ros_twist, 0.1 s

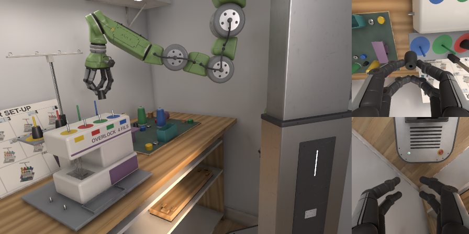R 229 -118 649, 0 0 -100, 0 100 0, 40, tips 18 -28 146, 18 28 147, -18 28 147, -18 -28 147. L 223 693 1104, 13 16 -98, -63 78 4, 20, tips 19 18 146, 18 -18 146, -18 -4 142, -18 6 142. Base. Camera -758 586 1236, 94 -20 -27, -22 -97 -7

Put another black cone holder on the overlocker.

right_twist: {linear: {x: 0.000, y: 0.000, z: 0.000}, angular: {x: 0.00, y: 0.00, z: 0.00}}
right_gripper: {position: 0.040}
right_thumb: {thumb_x: 0.000, thumb_y: 0.000, thumb_z: 0.000}
right_index: {index_x: 0.000, index_y: 0.000, index_z: 0.000}
right_middle: {middle_x: 0.000, middle_y: 0.000, middle_z: 0.000}
right_ring: {ring_x: 0.000, ring_y: 0.000, ring_z: 0.000}
left_twist: {linear: {x: -0.134, y: 0.136, z: 0.050}, angular: {x: 0.06, y: -0.11, z: 0.70}}
left_gripper: {position: 0.005}
left_thumb: {thumb_x: 0.000, thumb_y: 0.000, thumb_z: 0.000}
left_index: {index_x: 0.000, index_y: 0.000, index_z: 0.000}
left_middle: {middle_x: 0.000, middle_y: 0.000, middle_z: 0.000}
left_ring: {ring_x: 0.000, ring_y: 0.000, ring_z: 0.000}
cmd_vel: {linear: {x: 0.000, y: 0.000}, angular: {z: 0.00}}
